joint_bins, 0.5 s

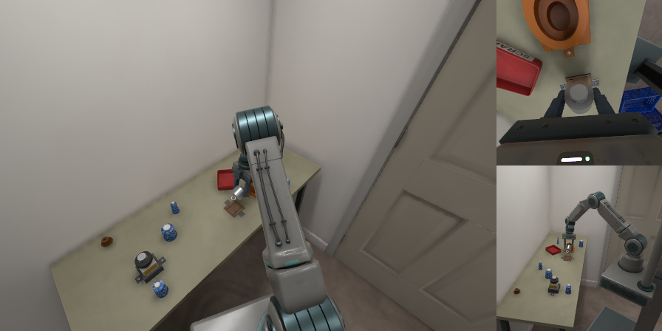R joints 2 52 -11 86 25 58 40, 601 -38 85, -17 25 -95, -91 -41 5, 52. Torso joints 530. Base. Camera 3 124 788, 71 -23 -67, -31 -95 0

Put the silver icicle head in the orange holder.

85 118 89 143 98 89 173 98 128 128 128 128
